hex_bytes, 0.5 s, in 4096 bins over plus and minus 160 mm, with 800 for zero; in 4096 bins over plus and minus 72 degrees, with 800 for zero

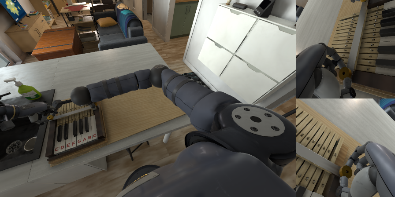R -295 510 350, 0 100 0, -34 0 94, 10, tips 18 30 106, 18 64 108, 6 45 63, -10 43 56, -22 42 51. L -500 510 268, 0 100 -1, -49 -1 -87, 10, tips 18 -30 106, 18 -64 108, 6 -45 63, -10 -43 56, -22 -41 51. Base. Camera 1498, 0 79 62, 100 0 0

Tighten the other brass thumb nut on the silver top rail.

8027EC8017FE802B38E267FD7A081E7E687882A8008008008008008008008008008047EF8028057F4B3AE1C80C85081D7F4799823800800800800800800800800800800800800
